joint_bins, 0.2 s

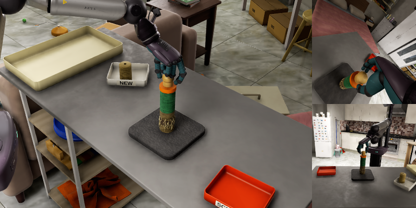R joints -53 45 -58 76 13 51 45, 646 120 242, -2 2 -100, 78 -62 -2, 45, tips 15 17 124, 23 77 125, 6 77 125, -10 41 66, -21 40 59. Torso joints 656. Base. Camera 371 -842 889, 19 78 -60, 97 -24 0

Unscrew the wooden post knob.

145 154 118 83 137 196 194 105 128 132 128 128 125 128 128 125 128 128 128 128 128 127 129 128 128 128 128
